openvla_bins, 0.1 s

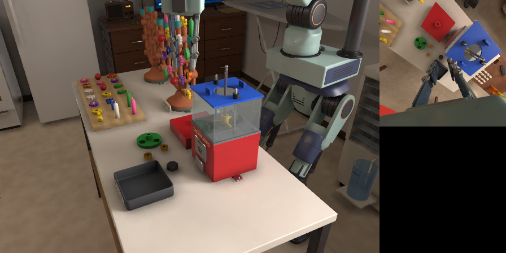R -14 -171 822, 1 87 50, 98 8 -16, 30. Base. Camera 578, -3 -86 -51

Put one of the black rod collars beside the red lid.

140 126 118 129 147 140 55 128 128 128
